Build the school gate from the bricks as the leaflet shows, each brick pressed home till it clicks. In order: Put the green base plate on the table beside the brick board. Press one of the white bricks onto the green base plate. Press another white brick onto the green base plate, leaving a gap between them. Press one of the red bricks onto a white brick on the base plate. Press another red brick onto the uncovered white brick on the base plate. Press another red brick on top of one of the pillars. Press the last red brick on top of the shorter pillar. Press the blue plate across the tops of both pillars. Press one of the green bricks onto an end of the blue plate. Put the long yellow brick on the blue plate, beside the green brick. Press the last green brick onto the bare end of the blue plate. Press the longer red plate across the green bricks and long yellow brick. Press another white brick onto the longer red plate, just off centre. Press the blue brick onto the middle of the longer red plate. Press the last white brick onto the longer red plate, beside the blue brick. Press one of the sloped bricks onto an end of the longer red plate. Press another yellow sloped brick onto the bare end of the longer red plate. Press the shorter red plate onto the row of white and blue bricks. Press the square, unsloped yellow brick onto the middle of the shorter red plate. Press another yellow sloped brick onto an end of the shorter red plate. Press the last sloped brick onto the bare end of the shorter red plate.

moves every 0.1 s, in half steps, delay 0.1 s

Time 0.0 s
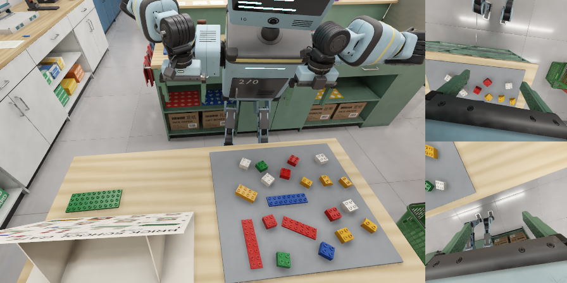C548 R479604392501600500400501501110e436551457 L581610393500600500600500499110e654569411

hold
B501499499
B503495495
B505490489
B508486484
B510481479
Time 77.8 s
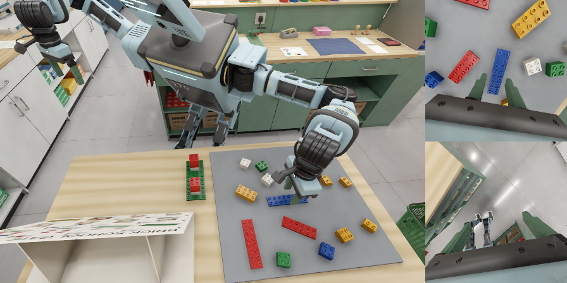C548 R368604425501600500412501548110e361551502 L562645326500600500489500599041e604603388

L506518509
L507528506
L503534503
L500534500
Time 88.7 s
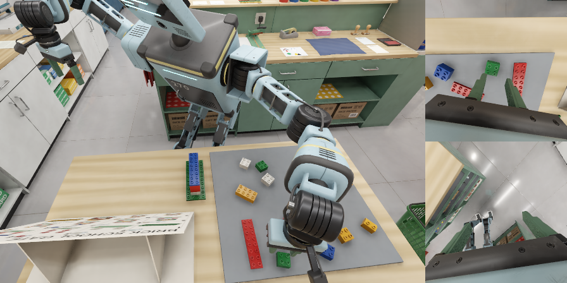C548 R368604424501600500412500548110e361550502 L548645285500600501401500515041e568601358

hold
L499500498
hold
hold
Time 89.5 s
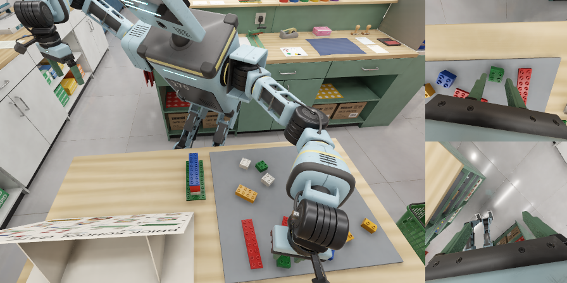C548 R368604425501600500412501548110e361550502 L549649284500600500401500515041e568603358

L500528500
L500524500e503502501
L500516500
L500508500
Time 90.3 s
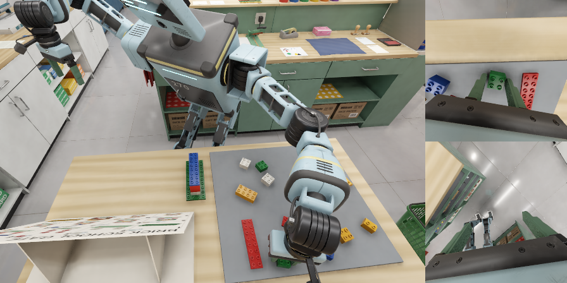C548 R368604425501600500412501548110e361550502 L549654284500600500401500515032e569604358

hold
hold
L500498500
L500486500
L500468500
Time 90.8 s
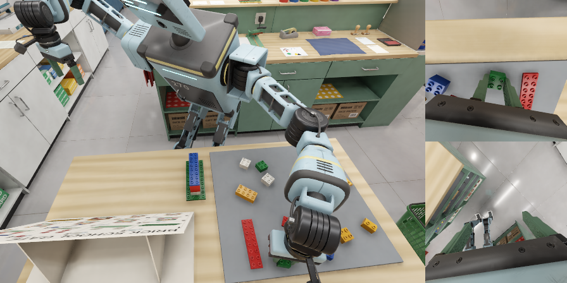C548 R368604424501600500412501548110e361550502 L549653284500600500401500515031e569603358

L497440503
L489422511500498500500
L465432531500494500500
L443456551500492500500
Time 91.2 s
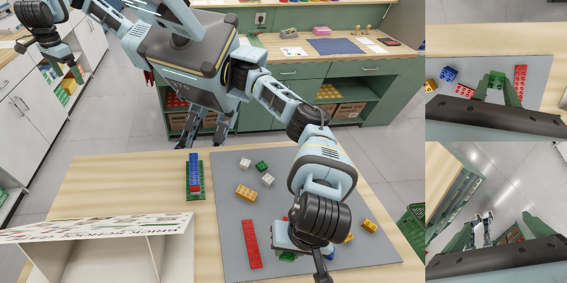C548 R368604425501600500412501548110e361550502 L545639287500600500401500513031e570599358

L431478563502492499500
L425488569502492499500
L423494570502492499500
L423494570503492501500
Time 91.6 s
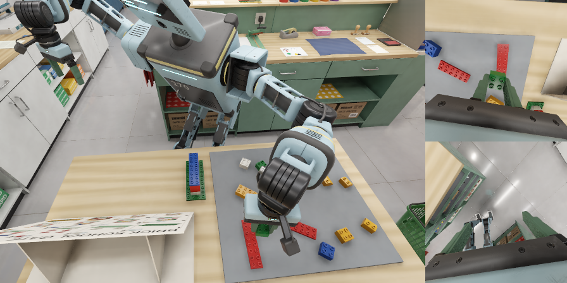C548 R368604425501600500412501548110e361550502 L529636301501600499400501507031e574599360

L422494568503492501500e497496499
L422494568501492502500e489490494
L420494569500492500500
L422494568502492499500
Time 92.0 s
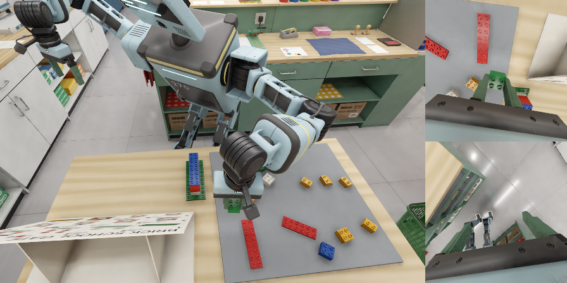C548 R368604425501600500412500548110e361550502 L512634315500600499400500501031e572598360

L422496568502492499500
L422500568503492501500
L427504564501492502500
L435506559500492500500
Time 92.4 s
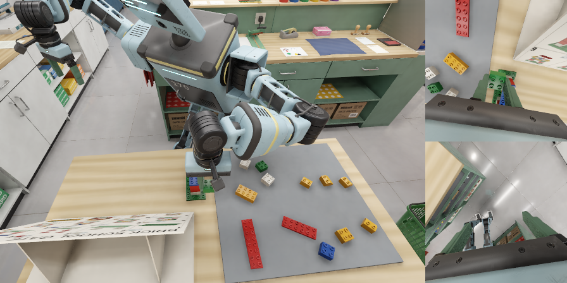C548 R368604425501600500412500548110e361550502 L495634329500600499400500495031e564598356

L453508543502492499500
L471506525e485494495
L487504510501498502500
hold
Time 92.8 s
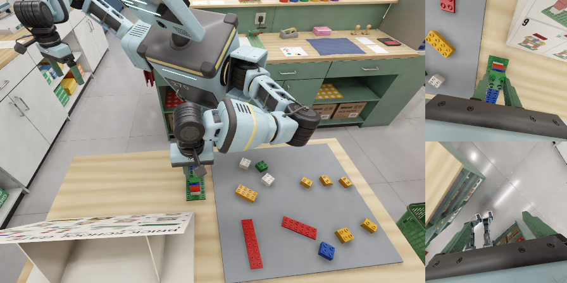C548 R368604425501600500412500548110e361550502 L488635336500600500400500491031e560597355

hold
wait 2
L500506500
L500510500
L500510500
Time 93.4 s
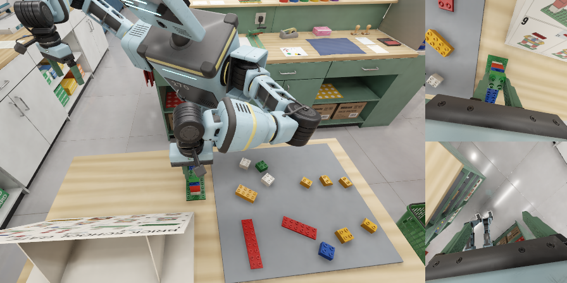C548 R368604425501600500412501548110e361550502 L488636336500600500400500491031e560597355

L499506498
L499506498
L500508500
L500512500
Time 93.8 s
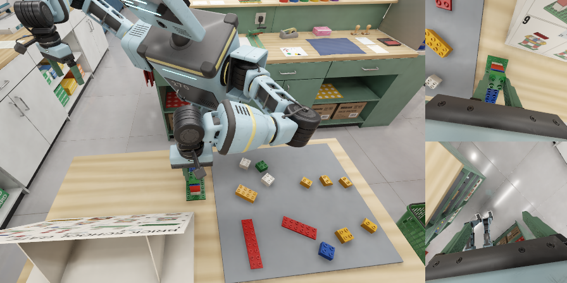C548 R368604425501600500412501548110e361550502 L488637336500600500400500491031e560598355

L500514500
L500518500
L500522500
hold
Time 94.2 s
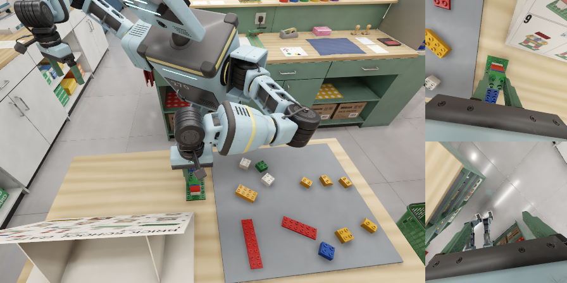C548 R368604425501600500412501548110e361550502 L488639336500600499400500491031e560599355

hold
L500510500
L500502500502500499510
hold
hold
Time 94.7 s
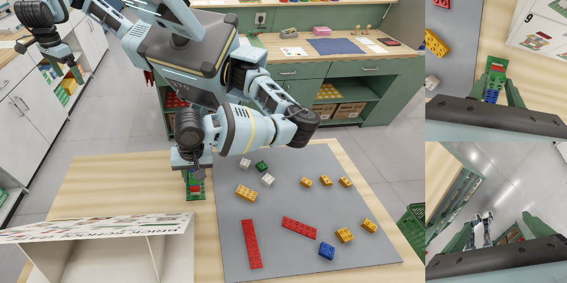C548 R368605424501600500412501548110e361550502 L488639336500600500400500491041e560599355

L498498501
L498496501
L500488500
L502478499
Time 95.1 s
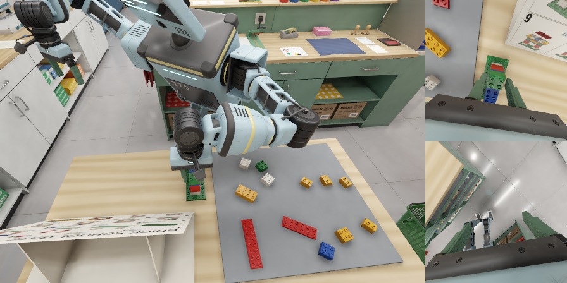C548 R368604425501600500412501548110e361550502 L487638336500600500400500491041e560598355

L504460500500496500500
L509448501500492500500
L529458497500482500500
L553480493500470500500
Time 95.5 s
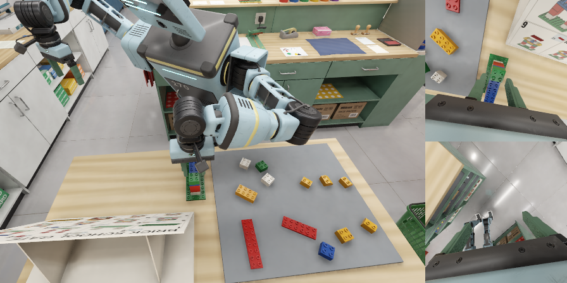C548 R368604425501600500412501548110e361550502 L490629335500600500401500484041e561595355

L566500493500464500500
L567510494500462500500
L564518493500462500500
L564524493500464500500
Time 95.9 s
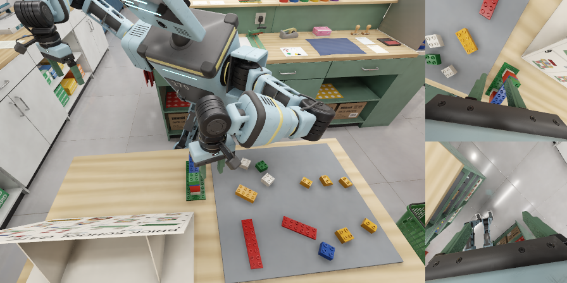C548 R368604425501600500412501548110e361550502 L505630334500600500410500457041e574597360

L562532492500464500500
L560536493500462500500
L558538494502464499500
L556538494502464499500
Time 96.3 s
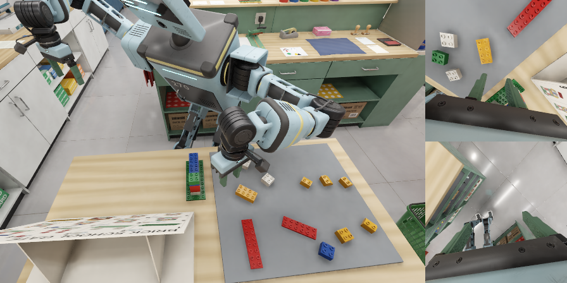C548 R368604425501600500412501548110e361550502 L518638333500600500425500434041e584601367

L553536493500462500500
L549532493500464500500
L535524496500472500500
L521514498500480500500
